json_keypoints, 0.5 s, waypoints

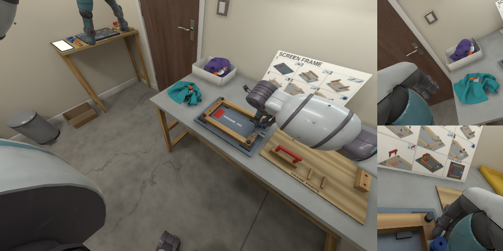R 755 -101 65, 0 0 -100, 63 -78 0, 23, tips 21 36 153, 34 81 155, 9 79 154. L 540 516 446, 0 0 -100, -100 0 0, 119, tips 21 13 152, 30 -130 154, 6 -130 154. Base. Camera 197 34 601, 55 29 -78, 46 -89 0
{"right": {"points": [754.8, -101.4, 185.5, 741.3, -84.1, 65.6, 768.4, -117.8, 65.4], "thumb": [21.5, 36.3, 153.1], "index": [34.0, 80.5, 154.7], "middle": [9.3, 79.5, 154.1]}, "left": {"points": [540.3, 516.3, 566.1, 471.0, 516.3, 446.0, 610.0, 516.4, 446.1], "thumb": [21.4, 13.5, 151.9], "index": [29.9, -129.6, 153.6], "middle": [5.7, -130.1, 154.5]}, "base": [0.0, 0.0, 0.000]}

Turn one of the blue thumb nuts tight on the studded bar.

{"right": {"points": [753.8, -100.8, 187.1, 731.4, -98.0, 67.0, 776.5, -104.5, 67.1], "thumb": [21.8, 35.3, 153.0], "index": [34.0, 81.8, 154.7], "middle": [9.2, 80.5, 154.1]}, "left": {"points": [540.6, 517.2, 565.5, 471.3, 517.1, 445.4, 610.3, 517.2, 445.6]}, "base": [0.2, 0.2, 0.000]}
